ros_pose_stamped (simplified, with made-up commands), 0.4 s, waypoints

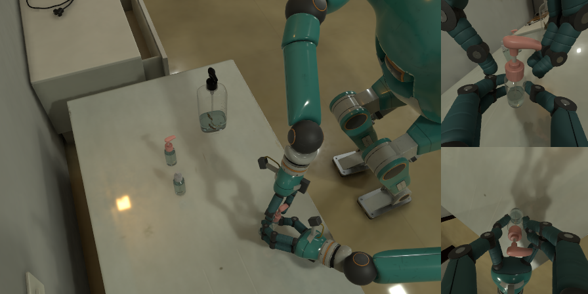R 604 221 548, 28 20 -94, -77 -54 -34, 40, tips 0 -29 145, 12 28 146, -12 28 147. L 616 228 505, 53 -80 -26, -82 -42 -38, 22, tips 0 22 144, 12 -16 145, -12 -18 146. Camera 886 600 1455, -20 -55 -81, -94 35 0
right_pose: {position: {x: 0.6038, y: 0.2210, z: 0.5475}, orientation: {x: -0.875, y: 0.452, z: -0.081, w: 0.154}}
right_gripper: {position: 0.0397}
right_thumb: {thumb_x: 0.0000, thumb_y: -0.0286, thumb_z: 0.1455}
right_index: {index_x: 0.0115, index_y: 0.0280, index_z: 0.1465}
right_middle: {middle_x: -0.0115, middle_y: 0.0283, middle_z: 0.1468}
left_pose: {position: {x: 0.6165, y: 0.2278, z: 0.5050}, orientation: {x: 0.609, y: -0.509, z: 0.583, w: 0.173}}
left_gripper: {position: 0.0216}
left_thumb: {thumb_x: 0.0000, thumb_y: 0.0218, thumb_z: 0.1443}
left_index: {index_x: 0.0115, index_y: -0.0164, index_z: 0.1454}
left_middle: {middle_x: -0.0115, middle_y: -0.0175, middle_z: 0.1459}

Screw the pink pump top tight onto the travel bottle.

right_pose: {position: {x: 0.6020, y: 0.2262, z: 0.5468}, orientation: {x: -0.873, y: 0.460, z: -0.108, w: 0.119}}
right_gripper: {position: 0.0379}
right_thumb: {thumb_x: 0.0000, thumb_y: -0.0261, thumb_z: 0.1455}
right_index: {index_x: 0.0115, index_y: 0.0254, index_z: 0.1465}
right_middle: {middle_x: -0.0115, middle_y: 0.0253, middle_z: 0.1469}
left_pose: {position: {x: 0.6169, y: 0.2273, z: 0.5049}, orientation: {x: 0.610, y: -0.509, z: 0.583, w: 0.170}}
left_gripper: {position: 0.0075}
left_thumb: {thumb_x: 0.0000, thumb_y: -0.0071, thumb_z: 0.1314}
left_index: {index_x: 0.0115, index_y: 0.0066, index_z: 0.1346}
left_middle: {middle_x: -0.0115, middle_y: 0.0089, middle_z: 0.1340}
